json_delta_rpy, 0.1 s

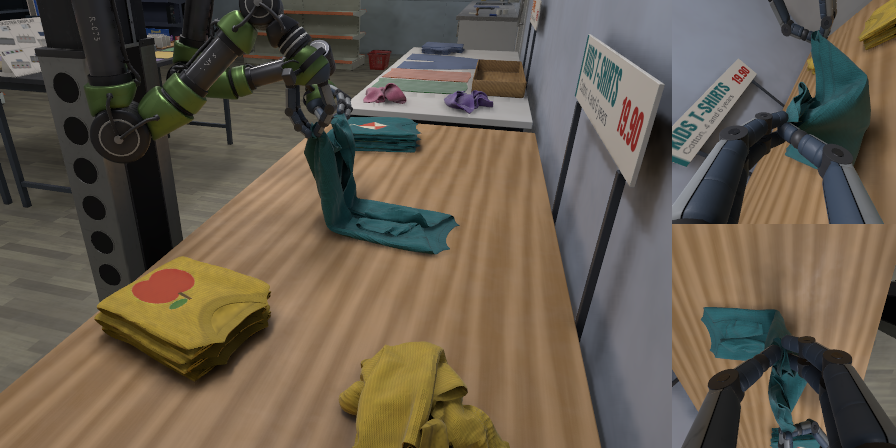R 409 -80 232, 8 3 -100, -100 0 -8, 0, tips 0 -11 146, 12 6 147, -12 5 148. L 417 103 215, 66 -74 -14, -53 -32 -79, 0, tips 0 2 143, 12 -4 147, -12 -3 146. Base. Camera 716 -988 504, -24 86 -45, 96 28 0

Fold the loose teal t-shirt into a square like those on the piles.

{"right": {"position": {"x": 10.1, "y": 0.7, "z": 1.0}, "rotation": {"roll": 0.8, "pitch": 0.6, "yaw": -0.7}}, "left": {"position": {"x": 10.0, "y": 1.9, "z": 1.0}, "rotation": {"roll": -2.0, "pitch": 2.1, "yaw": 0.1}}}
